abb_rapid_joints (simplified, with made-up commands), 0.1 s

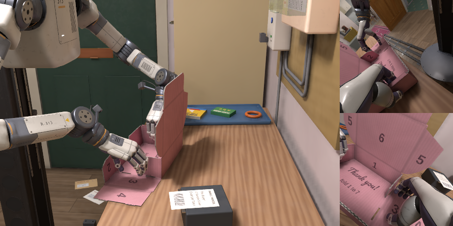R joints -11 48 -48 125 -18 -50 81, 339 -145 815, 12 26 -96, 99 -3 11, 52, tips 15 14 125, 21 80 125, 4 81 126, -12 81 122, -28 82 109. L joints 31 42 -64 101 76 -63 -64, 378 117 805, 3 7 -100, 29 96 7, 3, tips 17 -37 124, 21 -55 124, 5 -55 123, -12 -54 120, -27 -56 109. Torso joints 795. Base. Camera 564 -1086 1331, -10 94 -34, 99 10 -2
T_ROB_R: MoveAbsJ [-10.6,47.8,-48.0,124.8,-18.1,-50.2,81.3], v10, fine, tool0;
T_ROB_R: g_MoveTo 51.7;
T_ROB_R: Set_thumb [14.9,13.8,124.7];
T_ROB_R: Set_index [21.3,80.3,125.3];
T_ROB_R: Set_middle [4.0,80.6,125.9];
T_ROB_R: Set_ring [-12.3,80.6,121.6];
T_ROB_R: Set_little [-27.8,82.4,109.4];
T_ROB_L: MoveAbsJ [30.7,41.9,-63.5,100.9,75.6,-63.0,-64.1], v10, fine, tool0;
T_ROB_L: g_MoveTo 3.2;
T_ROB_L: Set_thumb [17.0,-37.1,123.6];
T_ROB_L: Set_index [21.3,-55.4,123.7];
T_ROB_L: Set_middle [4.7,-55.1,122.9];
T_ROB_L: Set_ring [-11.5,-53.6,120.4];
T_ROB_L: Set_little [-27.3,-55.6,108.6];
Set_torso [795.0];
Set_base [0.0,0.0,0.0];

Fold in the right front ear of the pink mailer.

T_ROB_R: MoveAbsJ [-15.9,56.8,-45.0,127.9,-14.6,-45.3,85.7], v400, fine, tool0;
T_ROB_R: g_MoveTo 57.7;
T_ROB_R: Set_thumb [14.9,9.8,124.7];
T_ROB_R: Set_index [21.3,83.3,125.3];
T_ROB_R: Set_middle [4.0,83.7,124.9];
T_ROB_R: Set_ring [-12.3,84.6,121.6];
T_ROB_R: Set_little [-27.8,86.4,109.4];
T_ROB_L: MoveAbsJ [30.4,41.8,-63.6,100.2,75.7,-62.6,-64.8], v30, fine, tool0;
T_ROB_L: g_MoveTo 0.0;
T_ROB_L: Set_thumb [18.9,-67.1,109.5];
T_ROB_L: Set_index [19.4,-33.8,112.0];
T_ROB_L: Set_middle [4.5,-48.4,119.0];
T_ROB_L: Set_ring [-11.1,-49.6,118.4];
T_ROB_L: Set_little [-27.4,-55.5,108.6];
Set_base [0.1,0.2,0.0];
